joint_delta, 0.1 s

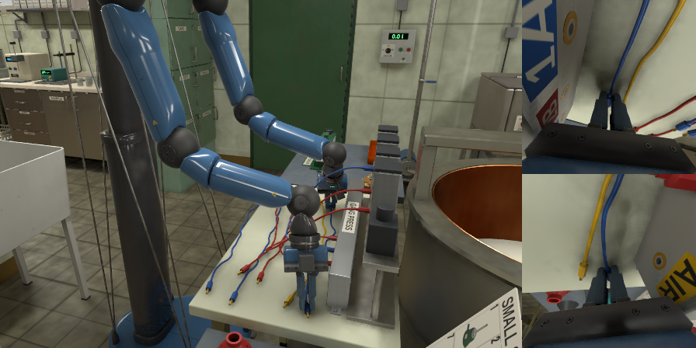R joints 0 12 68 -21 -72 79, 529 -292 17, 15 -34 -93, 95 29 5, 11. L joints -11 16 62 -21 -85 118, 500 218 18, -4 38 -93, -97 -24 -5, 11. Torso joints 801. Base. Camera 646 -945 584, -30 88 -37, 95 32 0

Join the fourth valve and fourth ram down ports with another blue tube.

R517478557527471466489 L492477556501468495489
